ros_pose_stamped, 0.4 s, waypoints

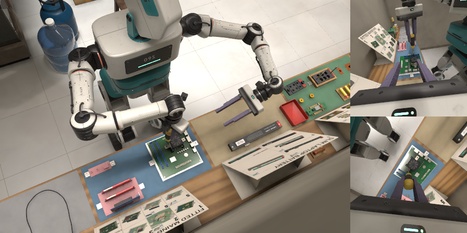R 409 -29 203, 1 -1 -100, 91 42 0, 28. L 447 209 225, -1 -90 -43, -100 1 -1, 58. Base. Camera 770 -302 1335, -34 27 -90, 46 89 9
right_pose: {position: {x: 0.4093, y: -0.0293, z: 0.2034}, orientation: {x: 0.537, y: 0.844, z: -0.001, w: 0.006}}
right_gripper: {position: 0.0282}
left_pose: {position: {x: 0.4467, y: 0.2088, z: 0.2252}, orientation: {x: 0.595, y: -0.602, z: 0.376, w: 0.377}}
left_gripper: {position: 0.0580}
base: {forward: 0.0000, left: 0.0000, turn_left: 0.000}

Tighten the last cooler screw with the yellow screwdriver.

right_pose: {position: {x: 0.4092, y: -0.0293, z: 0.1983}, orientation: {x: 0.841, y: 0.541, z: -0.004, w: 0.004}}
right_gripper: {position: 0.0003}
left_pose: {position: {x: 0.4474, y: 0.2089, z: 0.2252}, orientation: {x: 0.595, y: -0.603, z: 0.376, w: 0.377}}
base: {forward: 0.0001, left: 0.0000, turn_left: 0.000}
